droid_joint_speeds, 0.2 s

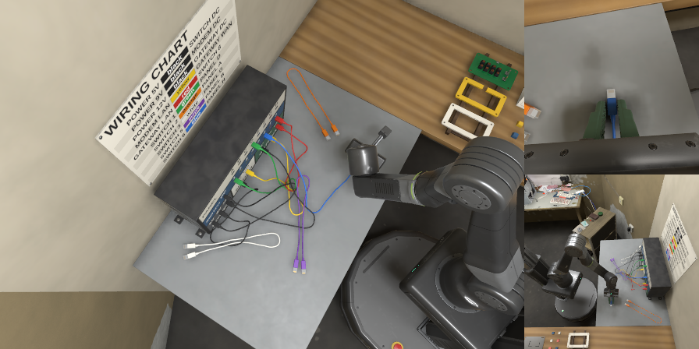R joints -9 44 107 -51 41 131, 522 -86 778, 9 -50 -86, -98 -18 0, 16. Torso joints 358. Base. Camera 436 434 1878, 23 -20 -95, -68 -73 -1

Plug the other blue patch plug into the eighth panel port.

[0.00, 0.01, 0.01, -0.01, -0.01, 0.01, 1.00, 0.000, 0.000, 0.000, 0.00]
